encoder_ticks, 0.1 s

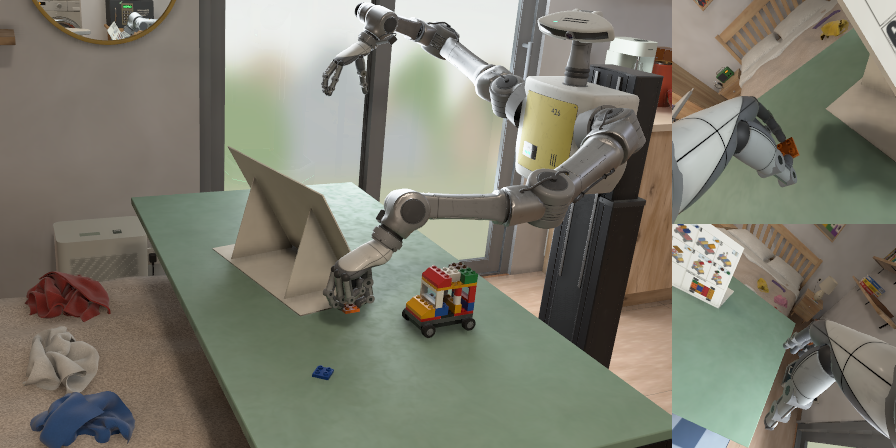R joints 62 105 -44 103 -82 69 -159, 511 -440 327, 0 0 -100, 100 0 0, 104, tips 9 -10 133, 25 112 135, 6 113 135, -11 113 131. L joints 64 41 -48 48 57 -55 21, 857 409 57, 0 0 -100, -100 -7 0, 14, tips 16 -29 122, 18 -70 124, 7 -49 68, -11 -46 60. Torso joints 637. Base. Camera 1457 1680 749, -38 -86 -34, -92 38 6
2758,3243,1546,3224,1113,2830,242,104,9,-10,133,25,112,135,6,113,135,-11,113,131,2773,2519,1498,2590,2693,1417,2290,14,16,-29,122,18,-70,124,7,-49,68,-11,-46,60,637,0,0,2048

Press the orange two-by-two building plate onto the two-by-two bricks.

2758,3244,1547,3225,1113,2830,242,104,9,-10,133,25,112,135,7,113,135,-11,113,131,2765,2568,1523,2686,2693,1362,2326,0,18,-45,117,21,-54,117,7,-49,69,-11,-47,61,637,0,0,2048
